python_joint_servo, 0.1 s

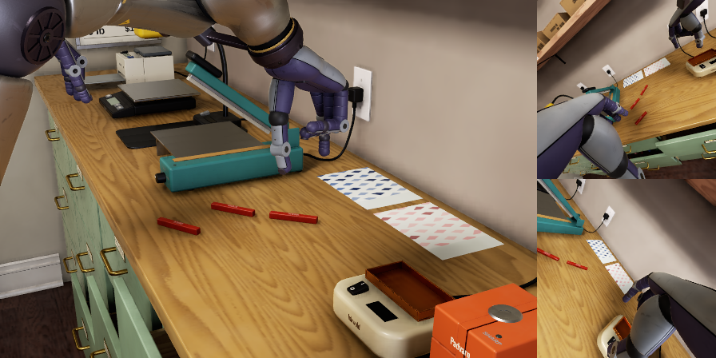R joints 5 5 96 -46 49 36, 478 -471 225, -5 -7 -100, 89 -45 -1, 42, tips 17 7 137, 27 95 139, 6 36 99, -11 31 89. L joints -52 26 83 -31 54 32, 455 -89 276, 0 0 -100, -88 48 0, 106, tips 17 12 136, 28 -115 137, 5 -116 138, -18 -116 134. Camera -282 -661 492, 89 29 -36, 30 -95 -1
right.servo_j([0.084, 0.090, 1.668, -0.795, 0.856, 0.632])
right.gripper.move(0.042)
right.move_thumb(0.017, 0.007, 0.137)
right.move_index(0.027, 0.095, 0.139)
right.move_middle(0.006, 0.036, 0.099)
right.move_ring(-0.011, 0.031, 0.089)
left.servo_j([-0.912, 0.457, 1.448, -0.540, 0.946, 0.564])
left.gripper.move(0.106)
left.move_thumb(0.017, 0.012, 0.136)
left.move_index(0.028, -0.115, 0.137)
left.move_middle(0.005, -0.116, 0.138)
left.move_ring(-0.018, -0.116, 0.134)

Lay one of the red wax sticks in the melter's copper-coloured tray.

right.servo_j([0.064, 0.204, 1.638, -0.912, 0.824, 0.712])
right.gripper.move(0.027)
right.move_thumb(0.017, 0.019, 0.137)
right.move_index(0.025, 0.085, 0.139)
right.move_middle(0.005, 0.036, 0.099)
left.servo_j([-0.911, 0.457, 1.447, -0.539, 0.947, 0.563])
